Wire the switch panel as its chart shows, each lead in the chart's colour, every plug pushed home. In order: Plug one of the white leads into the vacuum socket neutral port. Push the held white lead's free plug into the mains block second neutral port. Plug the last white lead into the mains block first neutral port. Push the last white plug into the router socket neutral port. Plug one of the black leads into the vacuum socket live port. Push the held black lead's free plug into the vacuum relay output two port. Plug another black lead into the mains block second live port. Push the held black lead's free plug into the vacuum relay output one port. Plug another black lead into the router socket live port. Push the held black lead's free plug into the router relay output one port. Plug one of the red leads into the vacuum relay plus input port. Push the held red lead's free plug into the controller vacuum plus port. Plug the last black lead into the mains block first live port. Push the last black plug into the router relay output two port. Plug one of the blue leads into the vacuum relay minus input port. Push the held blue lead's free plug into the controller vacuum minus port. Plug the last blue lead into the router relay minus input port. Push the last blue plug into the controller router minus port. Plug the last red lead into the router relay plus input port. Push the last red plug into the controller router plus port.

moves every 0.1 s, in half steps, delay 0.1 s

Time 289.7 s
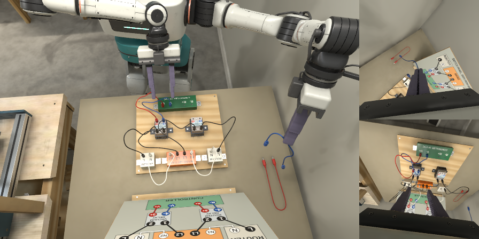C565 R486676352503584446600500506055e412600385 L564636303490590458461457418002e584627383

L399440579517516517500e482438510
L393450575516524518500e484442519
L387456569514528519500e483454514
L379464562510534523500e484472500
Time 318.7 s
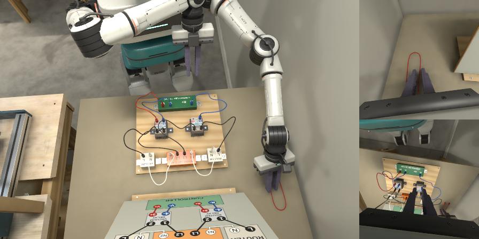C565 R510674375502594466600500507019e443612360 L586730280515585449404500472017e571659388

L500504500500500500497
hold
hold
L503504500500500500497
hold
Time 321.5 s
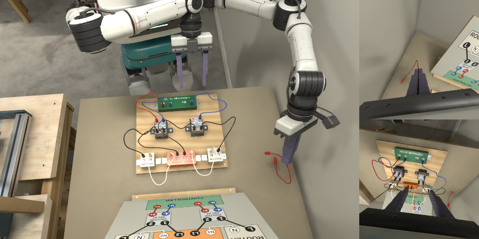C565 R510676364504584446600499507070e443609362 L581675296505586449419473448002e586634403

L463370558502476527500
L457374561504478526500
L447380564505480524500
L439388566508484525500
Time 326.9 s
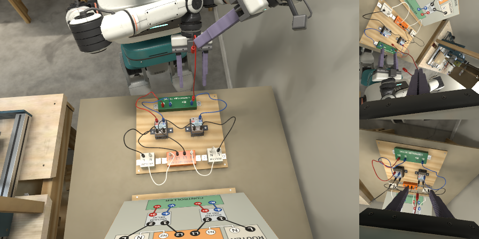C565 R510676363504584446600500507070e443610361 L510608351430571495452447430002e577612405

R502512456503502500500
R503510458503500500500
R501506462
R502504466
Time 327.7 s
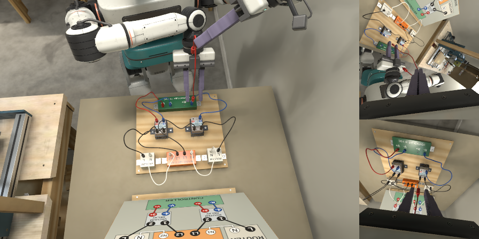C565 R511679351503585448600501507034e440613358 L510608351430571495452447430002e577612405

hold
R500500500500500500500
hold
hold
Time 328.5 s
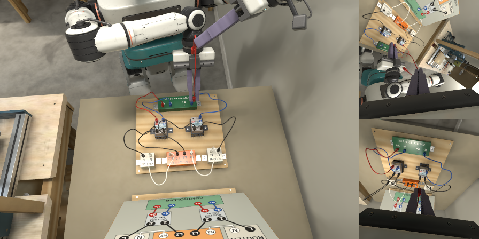C565 R511679351503585447600500507011e439613358 L510608351430571495452447430002e577612405

hold
R500518494 L500534494500506500500
R502538487497500500500 L502570490500512500500
R505560485 L504598486500516500500
R504574489498498501500 L504608489500520500500
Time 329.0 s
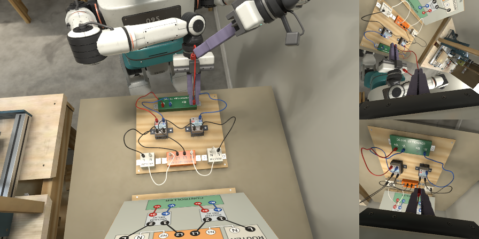C565 R511684349503584446600500507010e440615357 L511618349429571499448447433002e579617404

R500580494 L502608496500522500500
R499578498 L500598500500522500500e513546494
R500564500 L501576502500518500500e506534492
R501548502 L501552502500514500500e502524493
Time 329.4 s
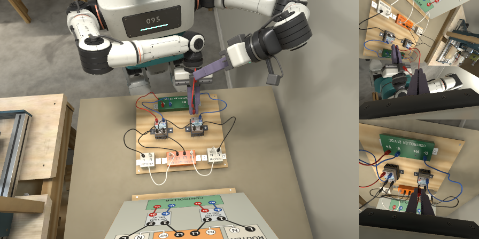C565 R511701348503584446600501507010e443622355 L511640349430571510438447442002e584629402

R501536502 L500536500500508500500e502518496
R498528501 L500526500
R500514500 L500514500
hold
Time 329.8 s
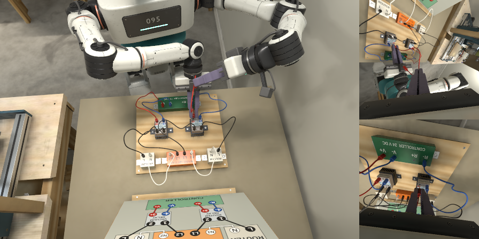C565 R511709348503584446600501507010e445627354 L511648349430571514435447445002e584634401

hold
L500500500
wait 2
R497502500
R497506500
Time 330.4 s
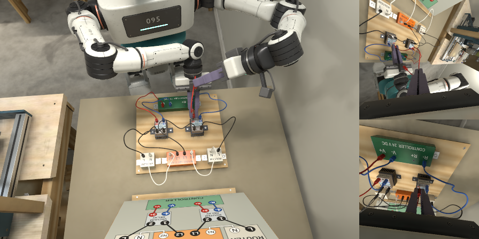C565 R511709348503584446600501507010e445627354 L511648349431571513435447445002e584634401

R499510498
R500512500
R500512500
R500512500
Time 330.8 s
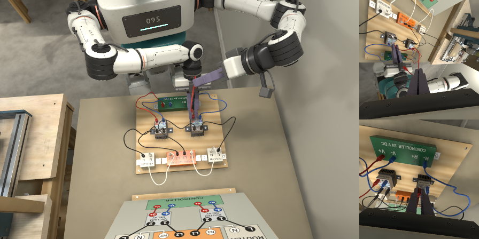C565 R511710348503584446600501507010e445628354 L511648349431571513435447445002e584634401

R498514501
R497516500
R497516500
R497520500
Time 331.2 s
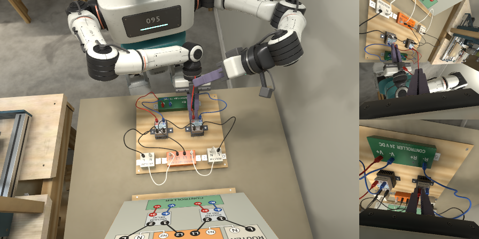C565 R511712348504584445600500507010e446629354 L511648349431571513435447445002e584634401

R497522500
R497526500
R497520500
hold
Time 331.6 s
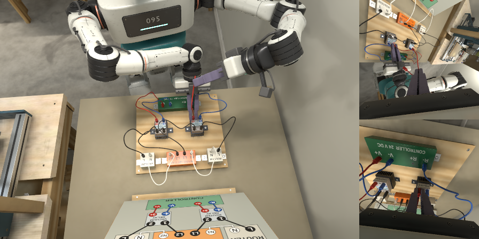C565 R511713348504583445600500507010e446630354 L511648349431571513435447445002e585634401

R499502498503500500500
hold
hold
hold
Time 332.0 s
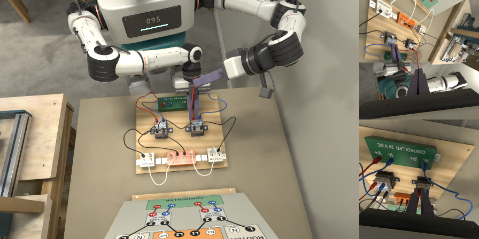C565 R511713348504584446600500508010e446630354 L511648349430571513435447445002e584634401

hold
hold
R497498500501502502510
R498496501500500500508
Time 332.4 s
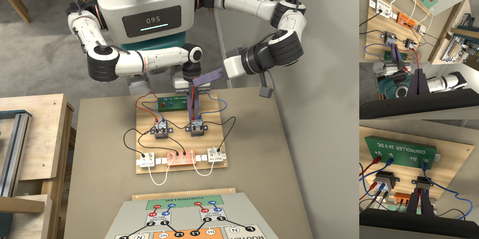C565 R511713348504584446600500507010e446630354 L511648349431571513435447445002e584634401

hold
hold
hold
R500496500
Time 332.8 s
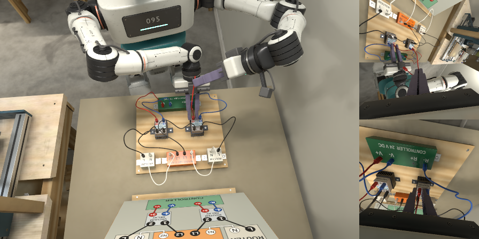C565 R511713348504584446600500508018e445629353 L511648349431571513435447445002e584634401

R499482511
R498466523 L500502500
R498452531 L498512494500498500500
R496440535503500500500 L495524488500496500500
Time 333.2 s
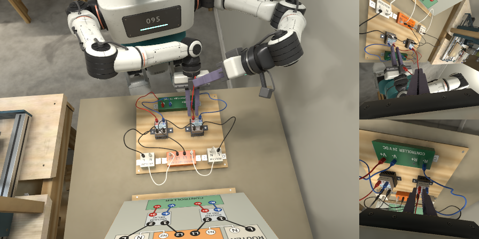C565 R511708351504584445600500508018e445627354 L511648348430571513435447445002e584634401

R493424543506500500500 L493536482500494500500
R491410548507500502540 L490542477500492500500
R490404543504502502540 L490544477500492500500
R490408535501502502540 L492542478500494500500
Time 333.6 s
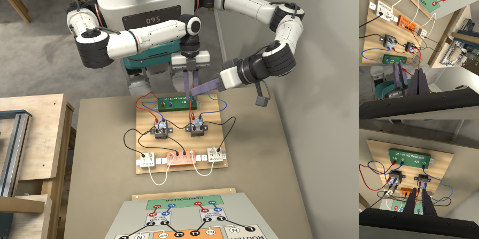C565 R509687362504586449600500507018e443616358 L509657344430571510438447442002e585639400

R492426518497500500540 L494534481500494500500
R493448501492500499525 L495526485
R496474495
R499492498 L499504498500498500500
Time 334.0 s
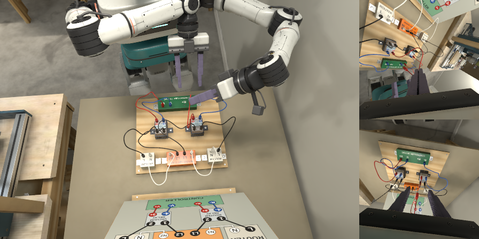C565 R507675364504584446600500507060e441610360 L508663341430571508440447440002e584641399

hold
hold
R500510479511502501474
R502520459524502500468
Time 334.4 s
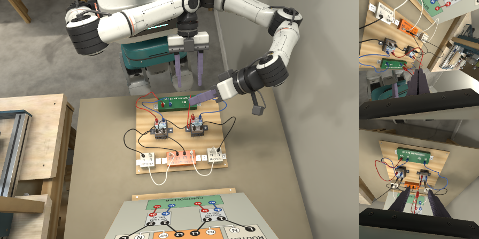C565 R507675363504584446600500507060e441610360 L508663341430571507441447440002e585641400

R501522449526500499500
R502520451518498500500
R503516455510500499500
R503512461503500500500
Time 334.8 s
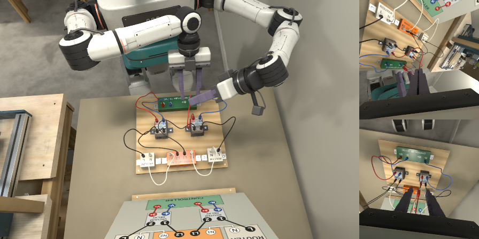C565 R508680352504592462600499507028e434618353 L508663341430571507441447440002e585641400

R500508476
R499502493500500500500
R500500500
R500500500500500500472
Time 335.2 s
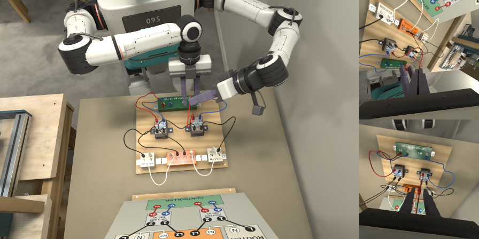C565 R508681348503592462600499507028e434619352 L508663341430571507441447440002e585641400

R500500500
hold
hold
hold
hold
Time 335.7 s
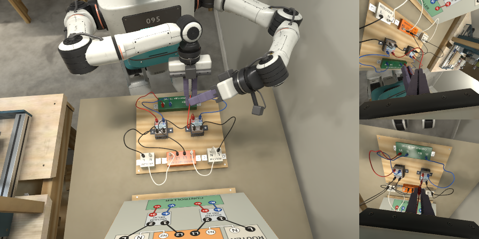C565 R508681348503592462600499507011e434619352 L508663341430571507441447440002e585641400

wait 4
R498506513497500500500 L505514512512500495500
R493510525493500501500 L509530529526498491500
R490516538489500499500 L511542543538498486500
R487522546489500499500 L512552553542498485500
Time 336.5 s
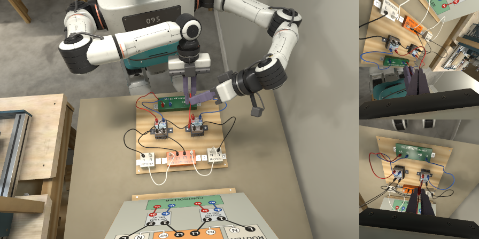C565 R507683352503591458600500507010e435618353 L509667345433572516439458433002e584642399

R484530551487500501500 L509560559542498482500e497508497
R484538551487500501500 L509566559540498482500e501510502
R488548545490500501500 L507568547531498487500
R492556531493500501500 L503570534519500491500
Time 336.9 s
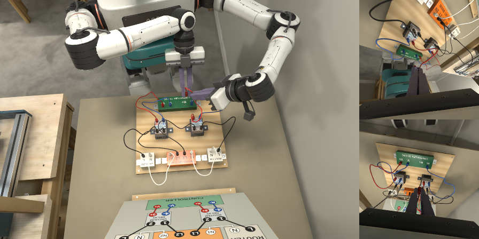C565 R504689362504587451600500507010e439617355 L510679356440572535437485424002e584644398

R494562518 L502570517509500495500
R497564508 L499568508
R500562503500500500500 L498562501
R500556500 L500554500
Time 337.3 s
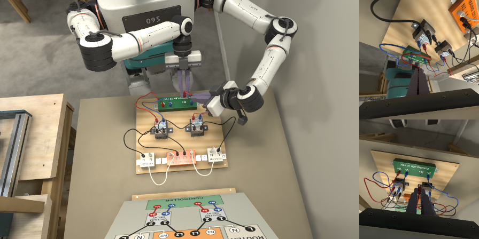C565 R502702366503585448600500507010e445622356 L511694361443571542437495423002e584650399

R500542500 L500542500
R500530500 L500532500
R500524500 L500524500
R500520500 L500520500
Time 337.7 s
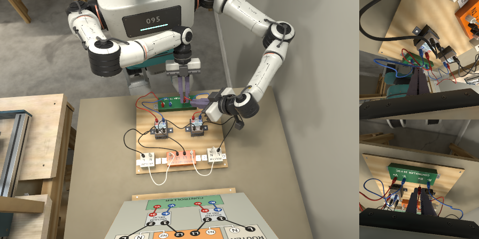C565 R502712366503585447600500507010e448627356 L511704361443571542437495423002e584656399

R501512502 L499510498
hold
L500500500
hold
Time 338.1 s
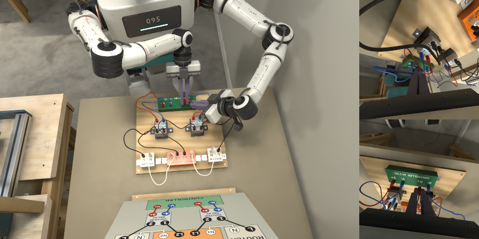C565 R502715367503585447600500507010e449628356 L511706361443571541437495423002e584656399

hold
R496496498
R496494498501500502500
hold
hold
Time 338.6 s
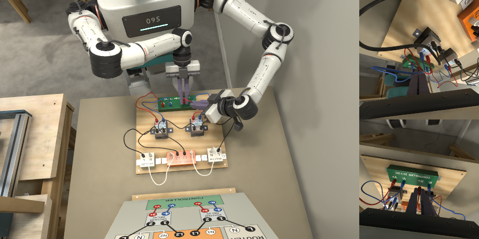C565 R502714366503585448600501507010e448628355 L511706361443571541437495423002e584656399

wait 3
R500502500
R500506500502500499500
R500510500
R500512500
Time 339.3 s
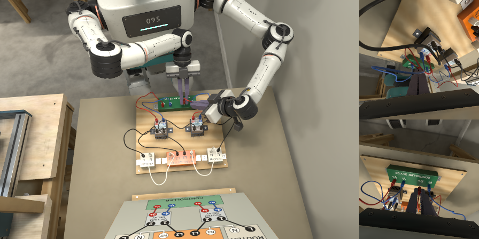C565 R502715366503586448600500507010e448629355 L511706361443571541437495423002e584656399

R498512501
R498512501
R500514500
R500516500
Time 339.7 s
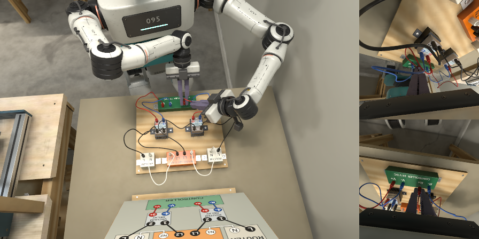C565 R502717366504585448600500507010e448630355 L511706361443571541437495423002e584656399

R500516500
R499518498
R499522498
R499522498
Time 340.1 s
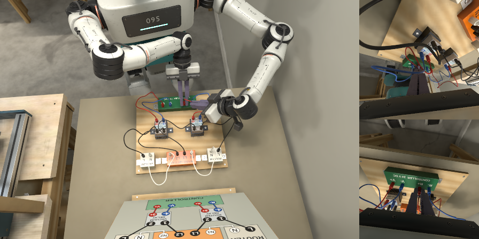C565 R502718366503585448600500507010e449630355 L511706361443571541437495423002e584656399

R500500500500500500500
hold
hold
hold
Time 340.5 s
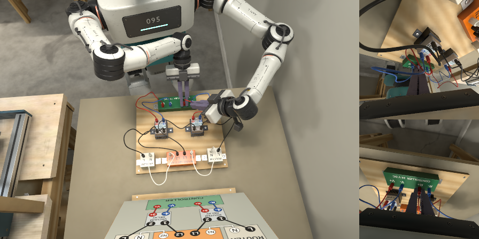C565 R502719366503585448600500507010e449630355 L511707361443571541437495423002e584656399

hold
hold
R499500498502500499510 L500500500500500500513
R499498498500500500508
hold
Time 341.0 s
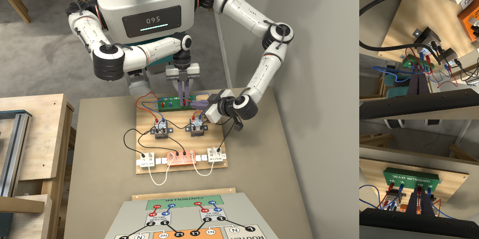C565 R502719366504586448600499507010e449630355 L511706361443571541437495423002e584656399

L503498500
L516488494
R500498503502500499500 L534476487
R499484511510500499500 L551458482
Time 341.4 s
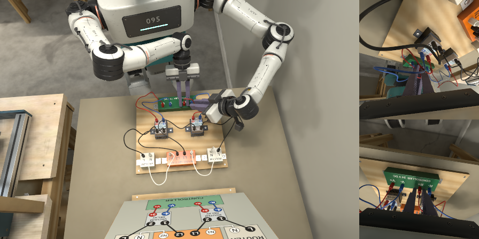C565 R502718366504585448600500507018e449630355 L512705360443571541437495423015e585656399

R499468520517500501500 L564444479
R500454521520500501500 L569430482
R500442521517500501500 L567420489
R499424517511500501500 L563412496
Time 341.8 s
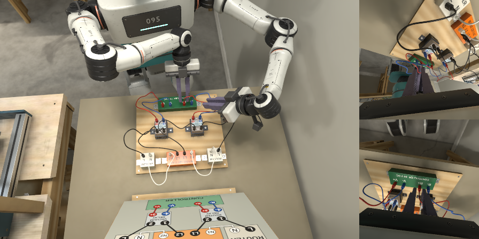C565 R502710370503591459600499507018e443627353 L527691356443571541437494422015e586649401

R498408513508500501500 L557410501e501452504
R498400510506500500500 L548418503e498442504
R498400507504500502500 L542428503e492420507
R493400495504500502500 L534442502e487412509
